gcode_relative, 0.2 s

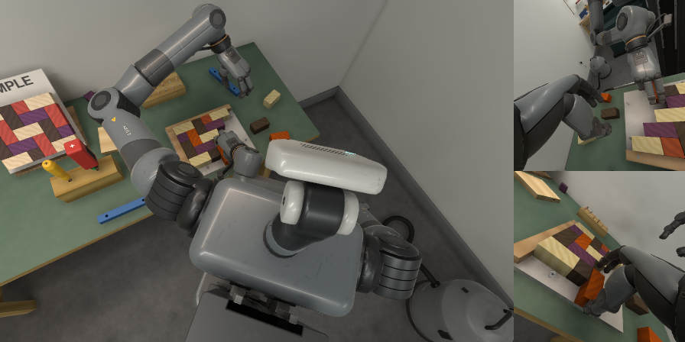R 367 226 54, 17 10 -98, 66 73 19, 77, tips 17 1 124, 28 94 125, 6 94 125, -14 43 56. L 520 250 207, -1 -4 -100, 26 97 -4, 45, tips 17 -16 123, 26 -77 125, 6 -78 124, -13 -40 67. Base. Camera -48 62 905, 41 4 -91, 31 -95 10

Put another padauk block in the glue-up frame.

T1 G91 G1 X8.6 Y11.4 Z3.5 A3.7 B0.5 C0.6 S76.4
T2 G91 G1 X0.0 Y0.0 Z0.0 A0.0 B0.0 C0.0 S44.9
